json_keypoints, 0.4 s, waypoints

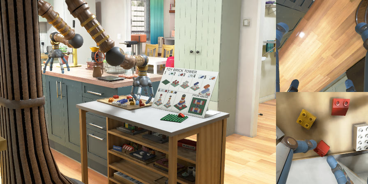R 655 -201 39, -1 0 -100, 60 -80 0, 42, tips 0 -31 179, 146 0 157, 0 31 179, -146 0 158. L 454 675 187, 0 0 -100, 0 -100 0, 195, tips 0 110 179, 110 0 179, 0 -110 179, -110 0 179. Base. Camera -770 -1884 529, 62 76 -19, 77 -64 0
{"right": {"points": [655.8, -200.8, 158.7, 636.6, -176.0, 38.8, 673.6, -225.8, 38.6], "thumb": [0.0, -31.0, 179.1], "index": [145.8, 0.0, 157.3], "middle": [0.2, 30.7, 179.1], "ring": [-146.1, 0.0, 157.6]}, "left": {"points": [454.1, 675.2, 307.1, 453.9, 567.3, 187.3, 453.9, 782.7, 186.9], "thumb": [0.0, 109.7, 178.8], "index": [109.8, 0.0, 178.8], "middle": [0.0, -109.8, 178.8], "ring": [-109.8, 0.0, 178.8]}, "base": [0.0, 0.0, 0.000]}

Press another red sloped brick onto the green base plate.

{"right": {"points": [655.3, -200.3, 148.9, 636.4, -175.7, 29.0, 673.3, -225.2, 28.9], "thumb": [0.0, -30.1, 178.6], "index": [145.4, 0.0, 157.7], "middle": [0.0, 29.6, 178.8], "ring": [-146.0, 0.0, 157.6]}, "left": {"points": [454.0, 675.0, 307.1, 453.8, 567.2, 187.2, 453.8, 782.6, 187.0]}, "base": [0.0, 0.2, 0.000]}
